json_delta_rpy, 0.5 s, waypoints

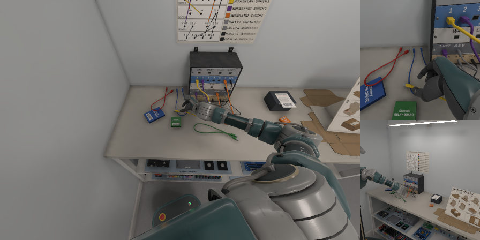R 572 -230 55, 40 50 -77, 79 -62 1, 12, tips 15 27 124, 15 66 125, 6 43 74, -10 40 66, -21 39 60. Base. Camera 120 -32 632, 53 -21 -82, -37 -93 0

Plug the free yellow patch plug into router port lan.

{"arm": {"position": {"x": 10.5, "y": 12.7, "z": -14.2}, "rotation": {"roll": 1.1, "pitch": -0.7, "yaw": 0.1}, "grip": 0.07, "thumb": {"thumb_x": 0.4, "thumb_y": 5.0, "thumb_z": -1.5}, "index": {"index_x": 0.2, "index_y": -5.7, "index_z": -1.1}, "middle": {"middle_x": -0.1, "middle_y": 0.0, "middle_z": -1.0}, "ring": {"ring_x": 0.0, "ring_y": 0.0, "ring_z": -1.0}, "little": {"little_x": 0.1, "little_y": 0.0, "little_z": -1.0}}, "base": {"forward": 0.1, "left": 0.0, "turn_left": 0.0}}
